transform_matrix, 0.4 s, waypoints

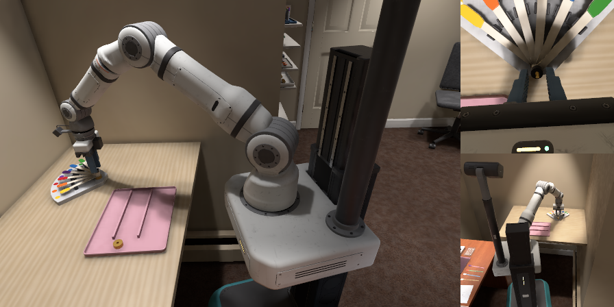R 583 -376 64, 0 0 -100, -17 -99 0, 26. Base. Camera 302 566 615, -20 -84 -51, -97 24 -2
matrix: 0.986 -0.168 -0.005 0.583 -0.168 -0.986 0.004 -0.376 -0.005 -0.003 -1.000 0.064; gripper: 0.026
base: 0.000 0.000 0.000

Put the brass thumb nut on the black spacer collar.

matrix: 0.986 -0.168 -0.005 0.574 -0.168 -0.986 0.004 -0.342 -0.005 -0.003 -1.000 0.088; gripper: 0.035
